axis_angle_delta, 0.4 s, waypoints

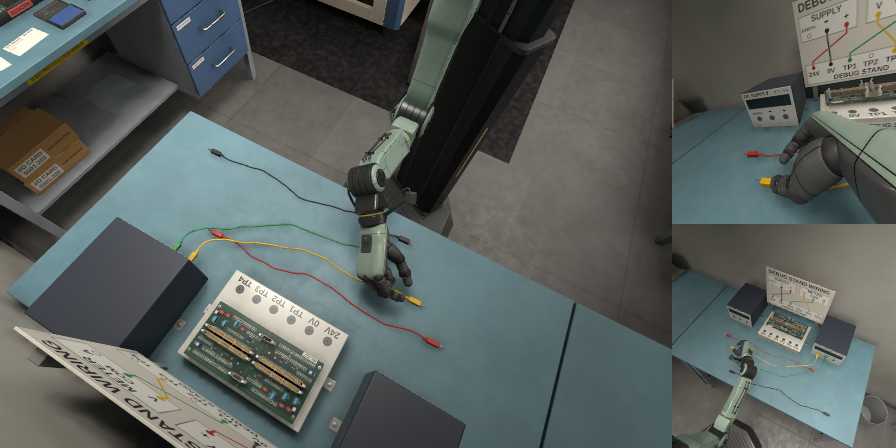R 449 426 51, -33 69 -65, 88 47 5, 10, tips 19 36 149, 21 77 150, 8 53 89, -13 48 79. Base. Camera 716 510 816, -26 -36 -90, -86 51 4

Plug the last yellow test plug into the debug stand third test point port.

position: -1.4 2.6 -4.4; rotation: 0.09 -0.17 0.98 2.2; gripper: 0.9; thumb: 0.0 0.0 0.0; index: 0.0 -0.1 0.0; middle: 0.0 0.0 0.0
base: 0.0 0.0 0.0
